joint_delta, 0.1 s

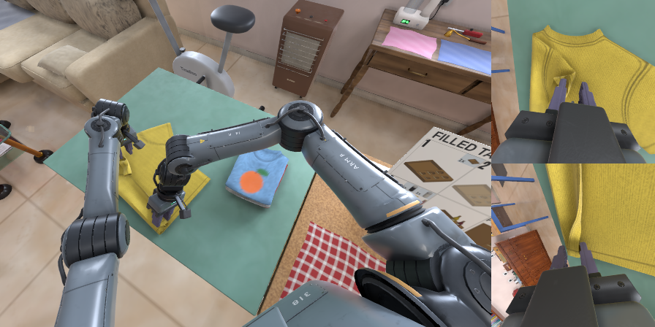R joints 83 6 -95 86 -49 14 147, 404 190 835, -23 60 -77, 34 -69 -64, 28. L joints 66 2 -25 33 -13 -98 45, 722 255 837, 4 42 -91, 41 -83 -37, 28. Torso joints 297. Camera 214 -28 1408, 38 -20 -90, -46 -89 0

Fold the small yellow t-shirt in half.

R506517506511492507499500 L517486496477508502499500
